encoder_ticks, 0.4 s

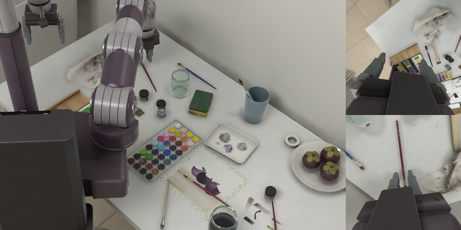R joints 12 67 6 62 0 46 147, 577 -295 54, 0 0 -100, -36 93 0, 26. L joints -21 24 23 79 0 55 21, 476 26 242, 0 0 -100, 0 -100 0, 94. Torso joints 691. Base. Camera -890 -219 1385, 66 -9 -74, -8 -100 4
2180,2809,2111,2748,2049,2574,3721,26,1804,2321,2304,2943,2047,2672,2292,94,691,0,0,2048

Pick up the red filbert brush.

2178,2852,2110,2714,2045,2562,3778,26,1804,2321,2304,2942,2047,2673,2292,94,691,0,0,2048
